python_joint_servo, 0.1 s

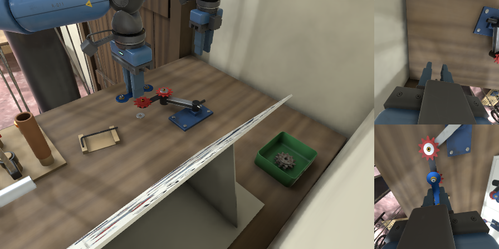R joints -45 9 95 0 -104 -46, 370 76 925, 0 0 -100, 100 2 0, 17. L joints 33 -10 118 0 -108 -33, 321 372 935, 0 0 -100, 0 -100 0, 26. Torso joints 797. Base. Camera 808 -184 1276, -51 53 -68, 68 73 6
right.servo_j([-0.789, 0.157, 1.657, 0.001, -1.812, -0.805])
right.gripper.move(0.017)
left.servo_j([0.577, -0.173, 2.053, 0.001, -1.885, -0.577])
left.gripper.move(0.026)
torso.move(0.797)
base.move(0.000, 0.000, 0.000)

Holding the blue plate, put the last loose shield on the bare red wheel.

right.servo_j([-0.740, 0.142, 1.685, 0.002, -1.824, -0.854])
right.gripper.move(0.000)
left.servo_j([0.518, -0.226, 2.098, 0.008, -1.850, -0.504])
left.gripper.move(0.038)
